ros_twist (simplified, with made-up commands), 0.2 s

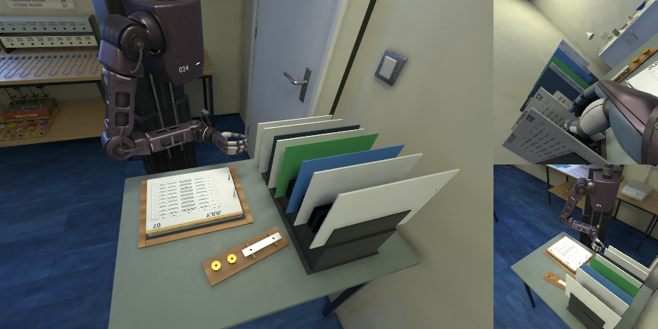R 340 19 158, 71 71 4, 71 -71 -1, 13, tips 12 27 104, 18 52 106, 4 53 106, -10 53 102, -24 55 92. Base. Camera 703 -518 660, -39 61 -70, 81 59 6

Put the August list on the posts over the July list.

twist: {linear: {x: 0.040, y: 0.053, z: 0.001}, angular: {x: 0.00, y: 0.00, z: 0.00}}
gripper: {position: 0.012}
thumb: {thumb_x: 0.000, thumb_y: 0.000, thumb_z: 0.000}
index: {index_x: 0.000, index_y: 0.000, index_z: 0.000}
middle: {middle_x: 0.000, middle_y: 0.000, middle_z: 0.000}
ring: {ring_x: 0.000, ring_y: 0.000, ring_z: 0.000}
little: {little_x: 0.000, little_y: 0.000, little_z: 0.000}
cmd_vel: {linear: {x: 0.000, y: 0.000}, angular: {z: 0.00}}
